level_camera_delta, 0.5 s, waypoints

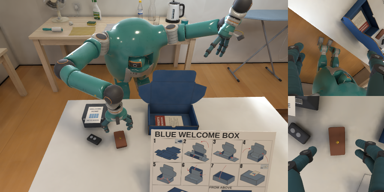R -113 640 533, -3 99 16, 96 -1 27, 80, tips 0 -49 145, 12 47 147, -12 48 146. L 353 403 815, -30 95 -8, -71 -28 -64, 126, tips 0 75 146, 12 -74 146, -12 -74 146. Base. Camera 734, 1 64 77, 100 -1 0

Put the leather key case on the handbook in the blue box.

R502579500500500500499i500500500m500500500 L500500500t500499500i500500500 B500500500
